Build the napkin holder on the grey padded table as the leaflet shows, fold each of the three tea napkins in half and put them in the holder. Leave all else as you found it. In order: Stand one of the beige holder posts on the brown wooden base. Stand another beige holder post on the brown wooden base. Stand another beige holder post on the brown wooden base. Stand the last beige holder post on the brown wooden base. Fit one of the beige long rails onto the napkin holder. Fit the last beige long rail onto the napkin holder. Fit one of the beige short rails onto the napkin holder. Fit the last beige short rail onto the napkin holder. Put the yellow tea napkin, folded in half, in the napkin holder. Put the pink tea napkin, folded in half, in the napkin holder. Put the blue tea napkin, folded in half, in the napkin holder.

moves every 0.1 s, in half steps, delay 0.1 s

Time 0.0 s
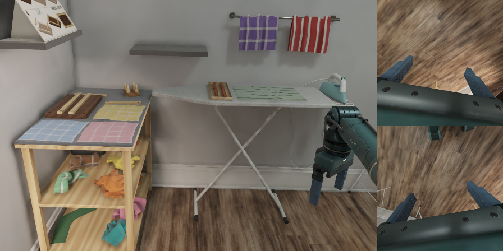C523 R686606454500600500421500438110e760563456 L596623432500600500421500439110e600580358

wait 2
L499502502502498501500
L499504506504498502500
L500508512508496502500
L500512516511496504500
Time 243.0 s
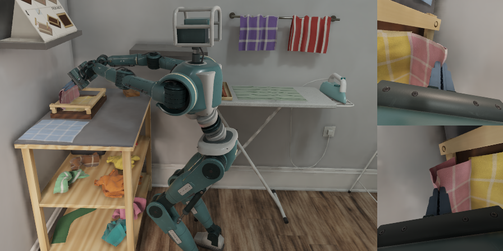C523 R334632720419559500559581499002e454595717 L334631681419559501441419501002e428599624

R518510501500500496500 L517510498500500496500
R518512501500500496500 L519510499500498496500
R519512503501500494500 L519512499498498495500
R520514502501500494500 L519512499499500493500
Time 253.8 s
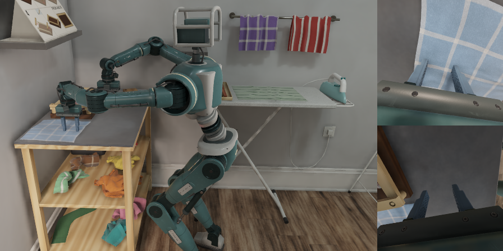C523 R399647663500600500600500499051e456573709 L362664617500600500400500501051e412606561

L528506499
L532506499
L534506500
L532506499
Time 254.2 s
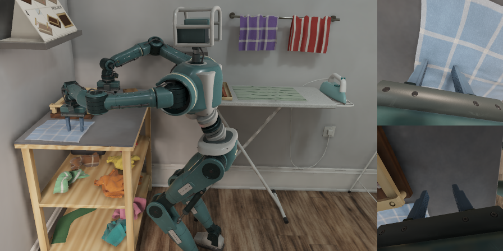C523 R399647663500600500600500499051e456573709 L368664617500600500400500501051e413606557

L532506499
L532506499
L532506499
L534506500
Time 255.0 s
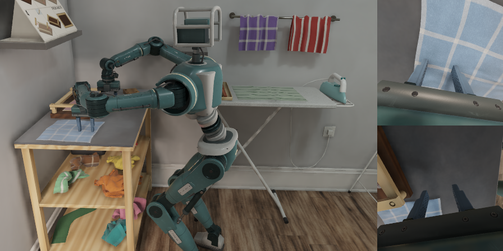C523 R399647663500600500600500499051e456573709 L380664617500600500400500501051e415607550

L531504501
L533504502
L534504500
L532504499
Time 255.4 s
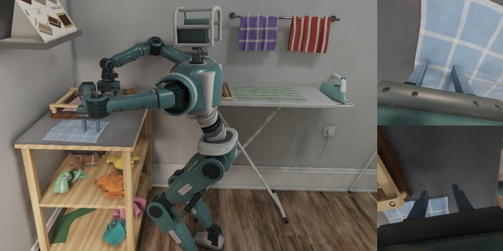C523 R399647663500600500600500499051e456573709 L387664617500600500400500501051e416607547

L532504499
L534504500
L532506499
L531506501
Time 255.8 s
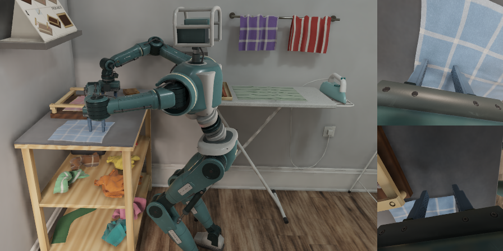C523 R399647663500600500600500499051e456573709 L394664617499600500400499501051e417607545

L534504500
L534506500
L532506499
L532504499
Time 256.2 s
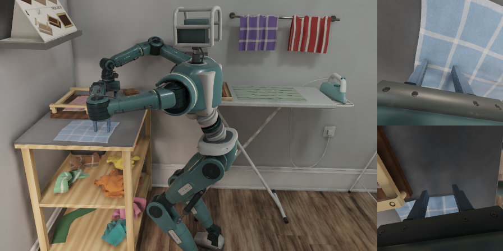C523 R399647663500600500600500499051e456573709 L400664617499600500400499501051e418607543

L532504499
L532504499
L532504499
L532504499
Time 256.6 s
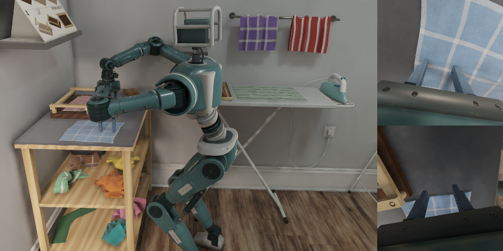C523 R399647663500600500600500499051e456573709 L406664617499600500400499501051e418608542

L531504501
L530504500
L525504500
L519504499
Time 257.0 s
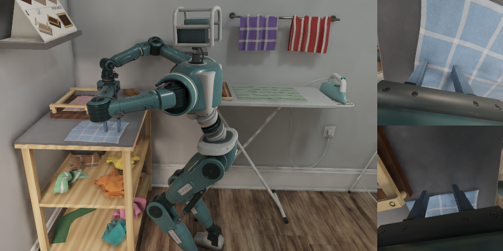C523 R399647663500600500600500499051e456573709 L412664617499600500400499501051e418608541

L512504500
L509504500
hold
hold
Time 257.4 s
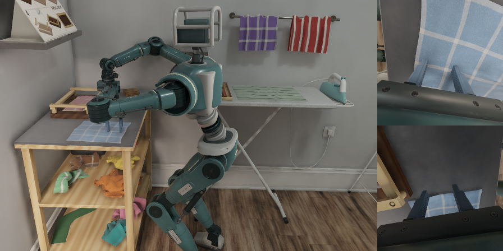C523 R399647663500600500600500499051e456573709 L414664617500600500400500501051e419608541

L503504499
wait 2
L503502499
R500502500 L501500498
R499502497 L501494498
R499504497 L501486498
R500504496 L498480499
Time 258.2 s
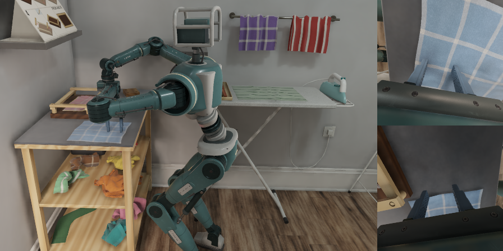C523 R399647662500600500600500499051e456573709 L415663616500600500400500501052e419608541

R500506496501500498500 L496480498
R500508488 L492482493
R500510484 L487486486501502498500
R500514475 L479490479
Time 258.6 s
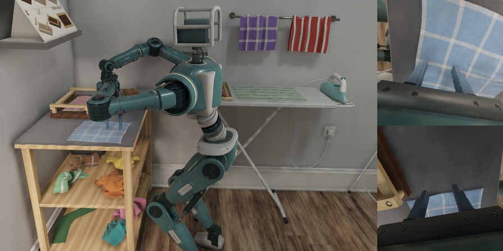C523 R399649660501600500600499499051e455574707 L413659615500600500400500501052e419606540

R498518467 L473492474
R497520464500502500500 L471494470
R499518465 L471494470500502500500
R499518465500502500500 L471494470
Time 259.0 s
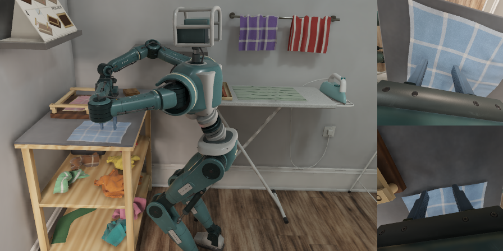C523 R399653653501600500600499498051e453576702 L408657610501600500400501502052e421606536

R498518467 L472496473499502502500
R498518467500502500500 L473500474499502502500
R499516470 L477504476
R499514470499502502500 L477508476500502500500
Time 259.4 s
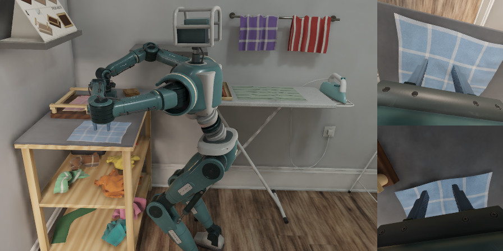C523 R398656646501600500600499497051e451579696 L402657604500600500400500503052e424605532

R498512471499502502500 L479508477
R497512476500502500500 L482508479500502500500
R501510478 L485506482
R500508484500502500500 L489504487
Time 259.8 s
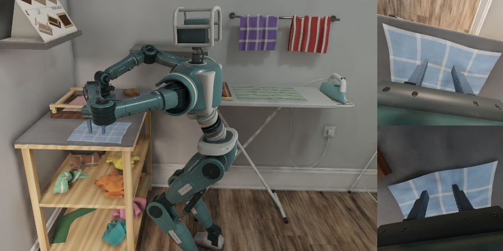C523 R398659640501600500600499496051e449582691 L397658599500600500400500505052e425606529

R500504491 L494502494
R499502497 L497502496
hold
L500500500
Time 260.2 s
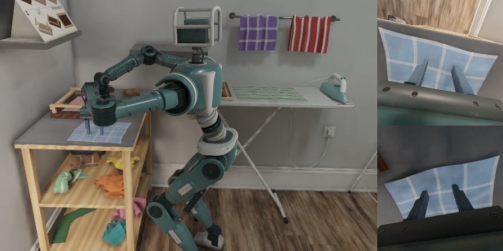C523 R398660638500600500600500495051e449583689 L396659598500600500400500505052e426606528

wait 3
R500502500 L500502500
R500508500 L500508500
R500514500 L500514500
R500516500 L500514500
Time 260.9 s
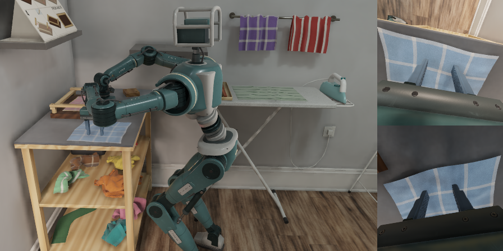C523 R398661638500600500600500495051e449583689 L396660598500600500400500505052e426606529

R500514500 L500514500500502500500
R501514498 L500514500
R501514498 L500514500
R500514500 L500514500
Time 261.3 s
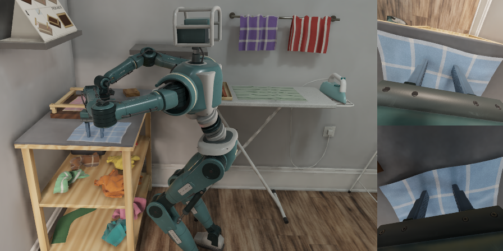C523 R398664638500600500600500495051e448585689 L396663598500600500400500506052e426608529

R502514501 L500512500
R500512500 L500512500500500500497
R500512500 L500510500500500500496
hold
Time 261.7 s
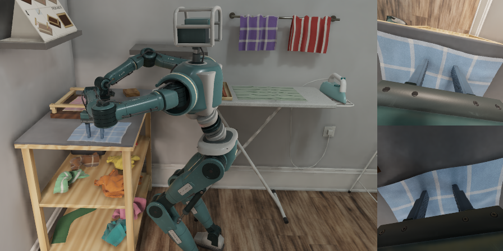C523 R398665638500600500600500495051e448586689 L396664598500600500400500506048e426608529

R502510501 L498508499
R502508501 L498506499
hold
R500506500 L498506499500498500503
hold
L498506499500500500500
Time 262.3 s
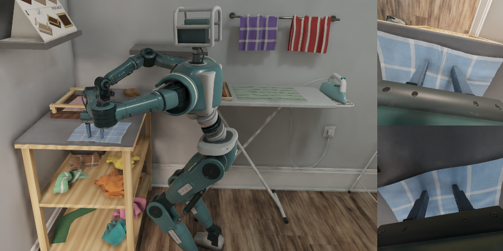C523 R398665638500600500600500495051e448586689 L396664598500600500400500505049e426608529

L500506500
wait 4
R502506501500500500494 L500506500500500500495
hold
hold
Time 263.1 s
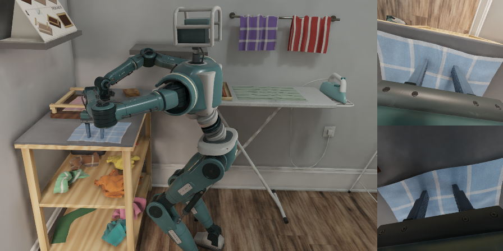C523 R398665638500600500600500495051e448585689 L396664598500600500400500505051e426608529

hold
R498508499501500498496 L498506499500500500495
hold
R500508500
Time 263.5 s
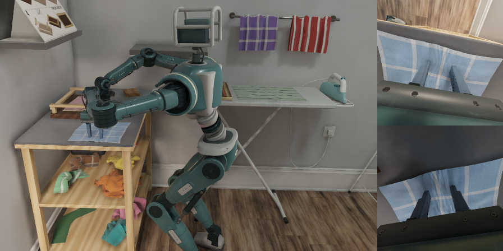C523 R398665638500600500600500495041e448586689 L396664598500600500400500505042e426608529

hold
R500506500500500500496 L500506500500500500495
hold
hold
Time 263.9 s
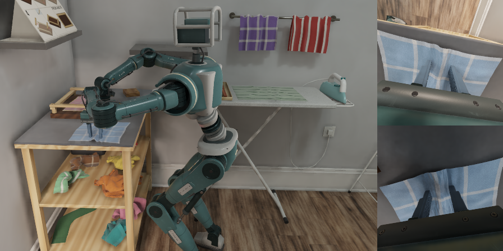C523 R398665638500600500600500495038e448586689 L396664598500600500400500505037e426608529

R500508500
R500508500500500500495 L498508499500500500496
L498506499
hold
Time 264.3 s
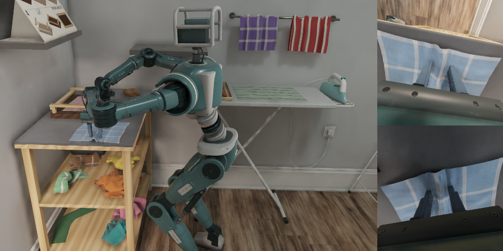C523 R398665638500600500600500495033e448586689 L396664598500600500400500505034e426608529

hold
R500506500501500498495 L498508499500500500495
hold
L500506500
R500508500
R500508500500500500496 L498506499500500500496
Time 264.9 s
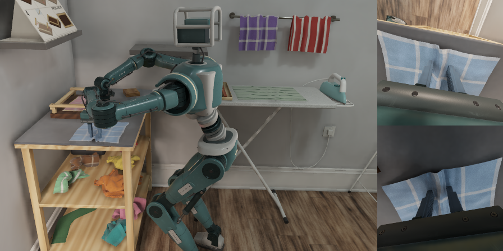C523 R398665638500600500600500495028e448586689 L396664598500600500400500505029e426608529

hold
hold
hold
R502506501501500498496 L500508500500500500495
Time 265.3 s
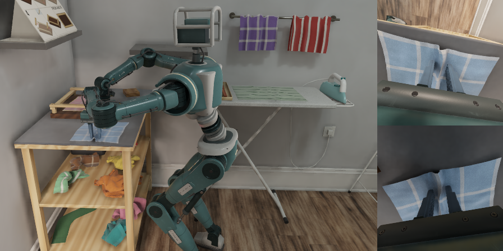C523 R398665638500600500600500495025e448586689 L396664598500600500400500506025e426608529

hold
R500508500 L498506499
hold
R500508500500500500495 L500506500500500500495
hold
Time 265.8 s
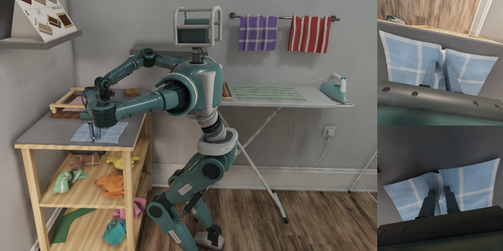C523 R398665638500600500600500495017e448586689 L396664598500600500400500506017e426608529

hold
hold
R502506501501500498495 L498508499500500500496
hold
R499508502 L498506499
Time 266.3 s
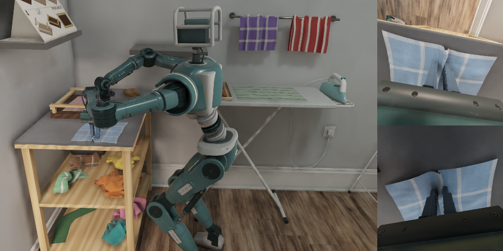C523 R398665638500600500600500494012e448586689 L396664598500600500400500506013e426608529

hold
R500508500500498500497 L498506499500500500497
L498506499500500500505
L499506497500500500509
hold
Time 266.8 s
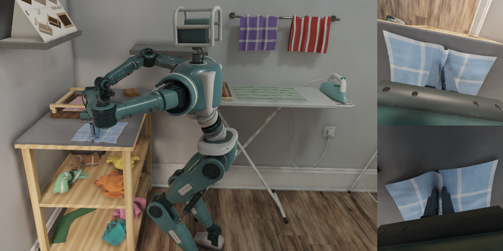C523 R398665638500600500600500495008e448586689 L396664598500600500400500506008e426608529

R502506501501500498497 L500506500498500499497
hold
R500508500500500500505 L498508499
L501506498500500500505
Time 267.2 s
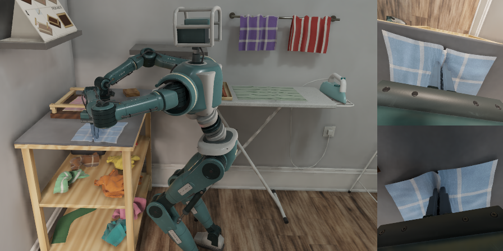C523 R398665638500600500600500495003e448586689 L396664598500600500400500506002e426608529

R499508502501500498495 L501506498500500500495
hold
R502506501
R502506501500500500500 L501508498
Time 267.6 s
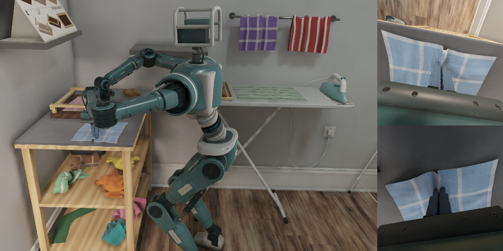C523 R398665638500600500600500495002e448586689 L396664598500600500400500506002e426608529

hold
R502508501
hold
L500506500
hold
hold
L501508498
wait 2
R502504501 L501504498
R502500501 L500500500
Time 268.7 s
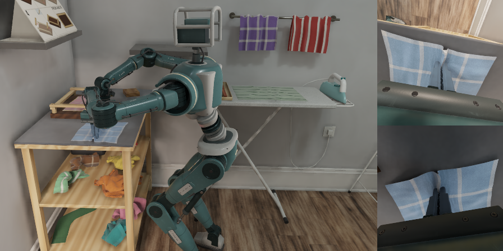C523 R398665638500600500600500495002e448586689 L396664598499600500400499506002e426608529

R502490501 L500490500
R500480500 L500480500
R500472500 L500472500500498500500
R500470500 L500470500
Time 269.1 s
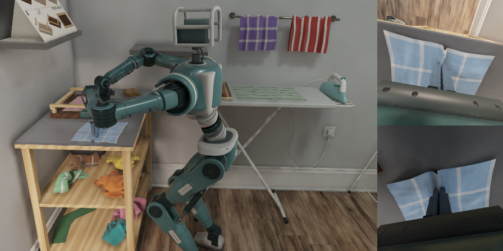C523 R398663638500600500600500495002e448584689 L396662598500600500400500506002e426608529

R500470500 L500470500501500498500
R500470500 L500470500
R500468500 L500470500
R500468500 L500470500
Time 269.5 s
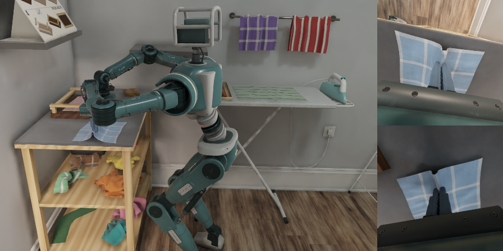C523 R398658638500600500600500495002e449581689 L396656598500600500400500505002e426606529

R502470501 L500468500
R500470500 L500468500
R500468500 L500470500
R500466500 L499468502499498502500
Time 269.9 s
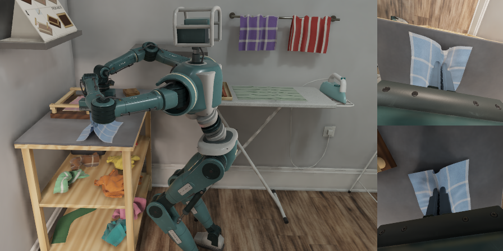C523 R398650638500600500600500495002e450578690 L396648598501600500400501505002e426603529

R501468503 L501466503
R501468503501500503500 L501466503
R499466502 L498466504501500503500
R501464503500500504500 L500466504
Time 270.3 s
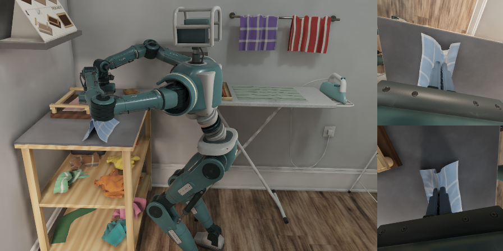C523 R398643639499600500600501495002e452574690 L396641598500600500400500504002e425601530

R501464503 L501466503500500504500e499482502
R500464504501498503500 L500464504e499480502
R500468509500498504500 L499466511500498504500
R499470515499500506500 L499470518500498504500
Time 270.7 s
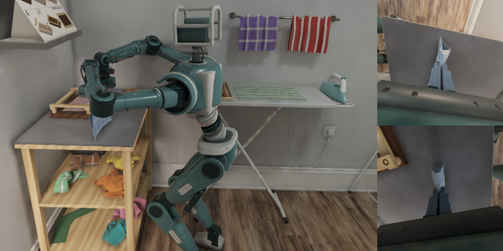C523 R398635640497600501600503496002e453569691 L396633599497600500400497504002e424597531

R497470526501500507500 L500470525501500507500
R498472533501500510500 L501474532501500510500
R499476538501498510500 L498476540500500512500
R498476545500498512500 L498476545500500512500
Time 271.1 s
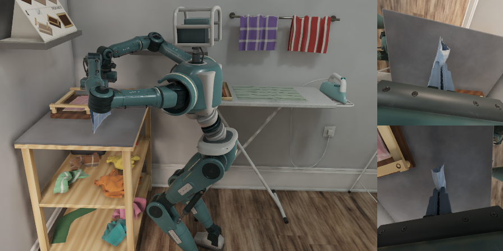C523 R398628645491600501600509496002e457565696 L396627604491600501400491504002e422595535

R496478548499500511500 L499476547500498512500e485472535
R497478546499500511500 L497478546500498512500e491458534
R496480548501500510500 L496480548500500512500
R495484550501500510500 L495484550500500512500
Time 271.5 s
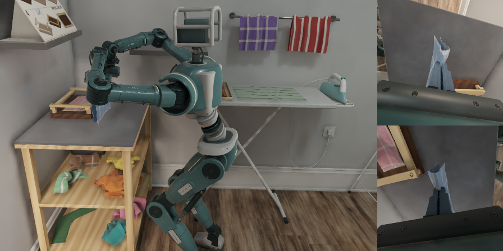C523 R397623655483599500598517497002e462561706 L396622614483599500402483503002e419589543

R493490553500498512500 L495490554501500510500
R493492558500498512500 L494492556501500510500
R493492558501500510500 L493494558500498512500
R492494555500500509500 L494494556500498512500
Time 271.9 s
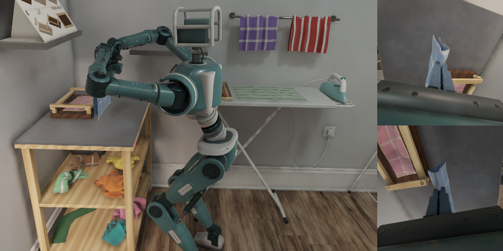C523 R396621666475597501597525498002e467559715 L395619626475597501403475503002e416585553

R491494557500500512500 L491494557501500510500
R493494558500500512500 L491494557501500510500
R493494558501500510500 L493494558499500511500
R491496557500500509500 L493494558499500511500e499482552
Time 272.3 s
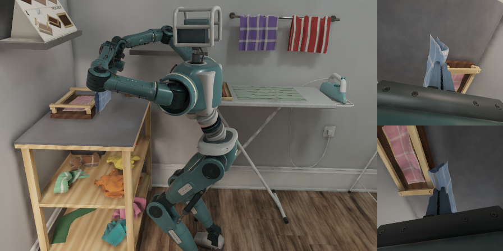C523 R395619679467594501594533498002e472560724 L394618638468595501405468502002e414583564

R491494557499498511500 L493494558500500512500
R493494558500498512500 L493494558500500512500
R491494557501500510500 L492496555501500510500
R490494556501500510500e525504525 L491494554501500510500
